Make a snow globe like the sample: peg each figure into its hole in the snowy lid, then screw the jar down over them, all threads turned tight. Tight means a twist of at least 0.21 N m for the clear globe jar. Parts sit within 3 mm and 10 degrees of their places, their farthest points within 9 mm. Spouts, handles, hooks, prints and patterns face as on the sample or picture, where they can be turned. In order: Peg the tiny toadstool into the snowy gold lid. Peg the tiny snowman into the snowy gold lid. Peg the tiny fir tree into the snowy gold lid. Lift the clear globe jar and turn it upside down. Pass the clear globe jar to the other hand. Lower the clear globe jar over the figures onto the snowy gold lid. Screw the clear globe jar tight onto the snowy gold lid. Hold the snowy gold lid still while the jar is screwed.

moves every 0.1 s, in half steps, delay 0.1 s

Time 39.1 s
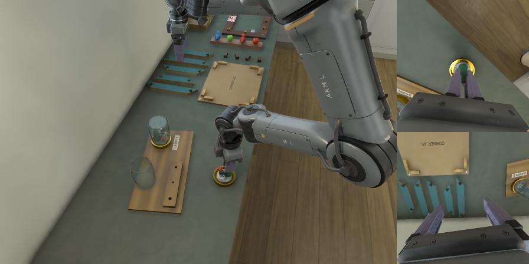C549 R477657488500600500487500401094e566610479 L515696381500600500524500403014e563595319

hold
L500500500
hold
hold
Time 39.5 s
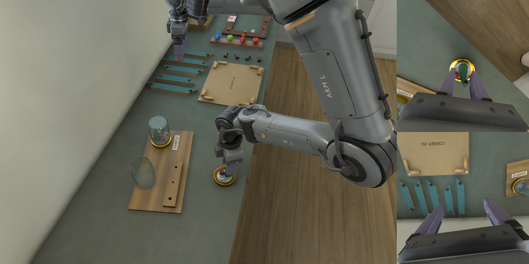C549 R477656488500600500487500401094e566610479 L515696381500600500524500403034e563595319

R500502500 L500498500
R501514497500496500500 L497486499
R503530493500490500500 L494468499500502500500
R505556490500482500500 L477444498498510501500
R509576487500476500500 L456430497498518501540
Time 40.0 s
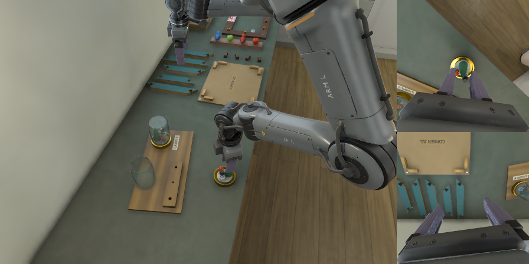C549 R477663487500600500494500400094e567609477 L513689381500600500521500402034e561594316

R506572487500476500500 L431438496500526500540
R505556490500480500500 L418456497502534499540
R504534495500488500500 L410478495500538500540
R502514499500492500500 L407494495500538500540
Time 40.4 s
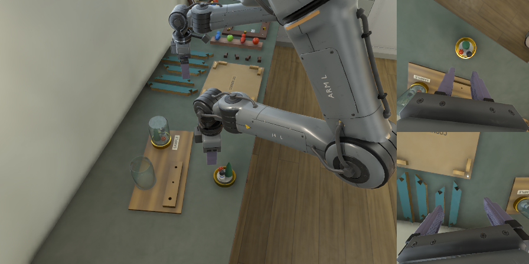C549 R479676485501600500509500400094e567609475 L496678380500600500497500400053e562597323

R500502500501478502500 L404500494500538500540
R499500503500458500500 L405500496500538500527
R500500500500432500500 L404500494498538501500
R498500497498412501500 L406500493498538501500
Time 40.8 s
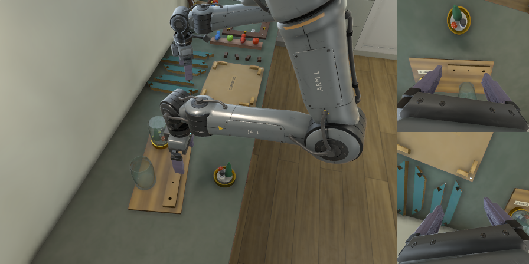C549 R479676485500600500540500408094e568609474 L475678378500600500468500405094e555606340

R500500500500404500500 L406500493500538500500
R500500500500402500500 L408500496500538500500
R498500501500402500500 L411500497500536500500
R500500500500404500500 L419498494500534500500
